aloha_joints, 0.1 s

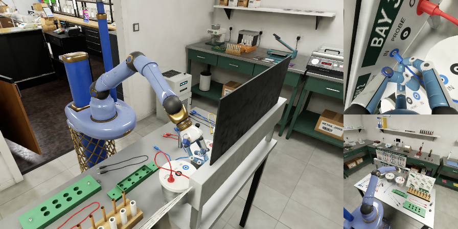R joints -20 48 -38 73 -121 -32 -40, 791 1 211, 68 5 -73, -74 0 -68, 17, tips 0 28 100, 11 7 145, -6 5 144. Torso joints 579. Base. Camera 1102 -564 794, -57 64 -51, 75 67 2
[-0.355, 0.832, -0.660, 1.278, -2.110, -0.553, -0.706, 0.12, 0.000, 0.028, 0.100, 0.011, 0.007, 0.145, -0.006, 0.005, 0.144, 0.579, 0.000, 0.000, 0.000]

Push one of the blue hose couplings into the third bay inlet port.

[-0.300, 0.768, -0.509, 1.398, -1.947, -0.344, -0.930, 0.01, 0.000, 0.028, 0.100, 0.002, 0.005, 0.141, 0.003, 0.002, 0.139, 0.579, 0.000, 0.000, 0.000]
